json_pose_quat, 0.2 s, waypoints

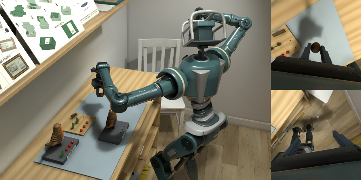R 287 -302 1187, 0 0 -100, 0 -100 0, 110. L 437 414 991, 21 -5 -98, -22 -98 0, 32. Base. Camera -827 1312 1979, 62 -58 -53, -68 -74 2
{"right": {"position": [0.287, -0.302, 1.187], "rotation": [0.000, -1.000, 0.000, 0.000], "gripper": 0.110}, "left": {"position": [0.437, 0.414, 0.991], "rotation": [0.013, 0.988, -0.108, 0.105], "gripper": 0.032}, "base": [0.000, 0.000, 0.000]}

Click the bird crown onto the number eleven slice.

{"left": {"position": [0.379, 0.433, 1.010], "rotation": [0.028, 0.963, -0.250, 0.100], "gripper": 0.020}}
